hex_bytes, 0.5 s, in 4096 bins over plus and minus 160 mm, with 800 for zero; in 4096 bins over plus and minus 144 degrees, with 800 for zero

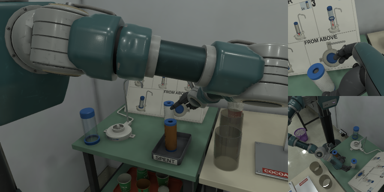R 124 366 818, -57 64 52, 68 0 74, 72, tips 15 3 124, 24 90 125, 7 90 125, -10 41 66, -21 40 59. Camera 499, -3 37 93, 100 7 0

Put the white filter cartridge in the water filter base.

80A8A888780D80A7F84008008008008008008008008008008008008008087F2806
